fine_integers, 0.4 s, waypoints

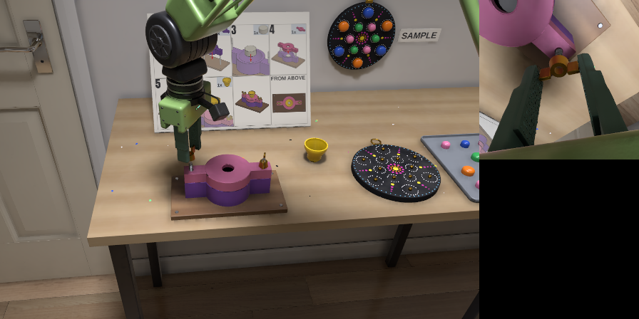R 797 147 117, -1 -1 -100, -51 86 0, 37. Base. Camera 216 464 605, 63 -48 -60, -59 -81 3
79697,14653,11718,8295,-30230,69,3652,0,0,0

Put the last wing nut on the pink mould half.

79663,14649,10235,8292,-30231,70,0,13,16,-2
